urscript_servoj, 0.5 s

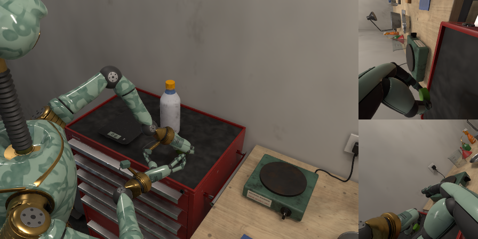R joints 57 14 86 107 -36 59 3, 413 133 179, 30 96 0, 96 -30 -1, 81, tips 13 -23 96, 17 101 99, 3 102 98. L joints 119 26 15 100 7 33 -91, 523 246 82, 44 51 -74, -76 65 0, 10, tips 12 -22 104, 13 -53 105, 5 -38 53. Torso joints 836. Camera 287 -627 867, 18 79 -58, 98 -21 2
servoj([0.9982, 0.2431, 1.4933, 1.8595, -0.6217, 1.0256, 0.0523]) # right
rq_move(0) # right
set_thumb([0.013, -0.023, 0.096]) # right
set_index([0.017, 0.101, 0.099]) # right
set_middle([0.003, 0.102, 0.098]) # right
servoj([2.0855, 0.4547, 0.2600, 1.7486, 0.1304, 0.5728, -1.5959]) # left
rq_move(222) # left
set_thumb([0.012, -0.022, 0.104]) # left
set_index([0.013, -0.053, 0.105]) # left
set_middle([0.005, -0.038, 0.053]) # left
set_torso([0.836])

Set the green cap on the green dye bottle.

servoj([1.0014, 0.2408, 1.4943, 1.8608, -0.6154, 1.0279, 0.0480]) # right
set_index([0.018, 0.103, 0.096]) # right
servoj([2.1237, 0.1209, 0.1315, 1.5676, 1.1008, 0.6953, -1.7193]) # left
rq_move(255) # left
set_thumb([0.013, -0.034, 0.101]) # left
set_index([0.015, -0.041, 0.101]) # left
set_middle([0.005, -0.037, 0.053]) # left
set_torso([0.834])
